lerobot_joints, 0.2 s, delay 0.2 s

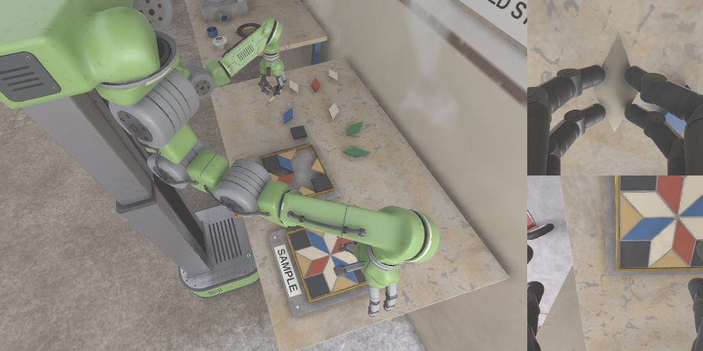R joints 45 -6 83 35 121 147 -14, 401 -517 191, 0 0 -100, 0 100 0, 126, tips 18 -74 147, 18 74 147, -18 74 147, -18 -74 147. L joints 16 -21 58 72 126 139 -103, 437 298 73, 0 1 -100, 83 -56 -1, 15, tips 18 15 146, 18 -16 146, -18 -16 146, -18 17 147. Torso joints 796. Base. Camera 176 -620 867, 11 54 -83, 96 -29 -6
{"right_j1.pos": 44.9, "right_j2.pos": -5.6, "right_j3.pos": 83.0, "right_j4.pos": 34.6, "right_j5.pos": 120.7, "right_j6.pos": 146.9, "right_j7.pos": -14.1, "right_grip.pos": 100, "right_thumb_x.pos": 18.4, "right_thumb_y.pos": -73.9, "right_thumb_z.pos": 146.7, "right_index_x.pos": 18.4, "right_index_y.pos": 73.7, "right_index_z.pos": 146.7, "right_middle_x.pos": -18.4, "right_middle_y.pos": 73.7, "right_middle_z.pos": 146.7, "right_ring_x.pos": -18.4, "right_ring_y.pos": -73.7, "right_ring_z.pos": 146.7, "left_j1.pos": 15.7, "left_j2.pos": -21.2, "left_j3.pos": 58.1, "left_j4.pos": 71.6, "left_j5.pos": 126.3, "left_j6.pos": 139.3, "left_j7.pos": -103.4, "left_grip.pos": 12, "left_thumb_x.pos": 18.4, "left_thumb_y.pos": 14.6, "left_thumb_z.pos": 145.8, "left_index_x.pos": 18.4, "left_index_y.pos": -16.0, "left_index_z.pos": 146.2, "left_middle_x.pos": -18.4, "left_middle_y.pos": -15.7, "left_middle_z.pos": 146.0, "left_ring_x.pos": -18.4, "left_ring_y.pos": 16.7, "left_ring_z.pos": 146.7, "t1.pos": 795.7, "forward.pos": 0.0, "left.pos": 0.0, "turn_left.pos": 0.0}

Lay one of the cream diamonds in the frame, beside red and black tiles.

{"right_j1.pos": 44.9, "right_j2.pos": -5.7, "right_j3.pos": 83.1, "right_j4.pos": 34.6, "right_j5.pos": 120.7, "right_j6.pos": 146.9, "right_j7.pos": -14.2, "right_grip.pos": 100, "right_thumb_x.pos": 18.4, "right_thumb_y.pos": -73.8, "right_thumb_z.pos": 146.7, "right_index_x.pos": 18.4, "right_index_y.pos": 73.6, "right_index_z.pos": 146.7, "right_middle_x.pos": -18.4, "right_middle_y.pos": 73.6, "right_middle_z.pos": 146.7, "right_ring_x.pos": -18.4, "right_ring_y.pos": -73.6, "right_ring_z.pos": 146.7, "left_j1.pos": 0.2, "left_j2.pos": -19.2, "left_j3.pos": 54.9, "left_j4.pos": 73.8, "left_j5.pos": 125.6, "left_j6.pos": 141.0, "left_j7.pos": -87.1, "left_grip.pos": 0, "left_thumb_x.pos": 18.4, "left_thumb_y.pos": 9.1, "left_thumb_z.pos": 143.8, "left_index_x.pos": 18.4, "left_index_y.pos": -5.6, "left_index_z.pos": 142.5, "left_middle_x.pos": -18.4, "left_middle_y.pos": -5.4, "left_middle_z.pos": 142.2, "left_ring_x.pos": -18.4, "left_ring_y.pos": 4.7, "left_ring_z.pos": 142.6, "t1.pos": 795.7, "forward.pos": 0.2, "left.pos": 0.0, "turn_left.pos": 0.0}
